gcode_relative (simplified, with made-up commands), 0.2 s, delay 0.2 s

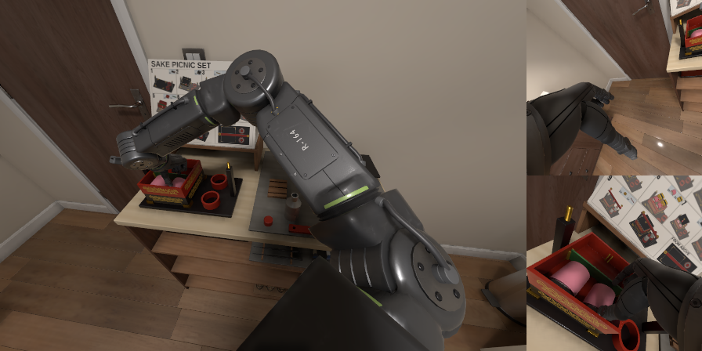R 619 -124 935, 6 5 -100, 66 -75 0, 28, tips 14 11 105, 13 67 105, 5 37 53, -8 36 47, -18 35 43. L 429 343 1162, 0 0 -100, -100 0 0, 81, tips 13 10 103, 18 -89 104, 3 -90 105, -11 -90 102, -24 -88 86. Base. Head -42 43. Camera 115 -55 1331, 54 -50 -68, -67 -74 0

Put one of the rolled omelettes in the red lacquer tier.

T1 G91 G1 X-16.0 Y-25.1 Z26.8 A0.0 B-0.1 C7.2 S37.8
T1 M100 (middle) 0.0 0.3 1.7
T1 M100 (ring) 0.1 0.8 -0.9
T1 M100 (little) 0.1 -1.2 0.6
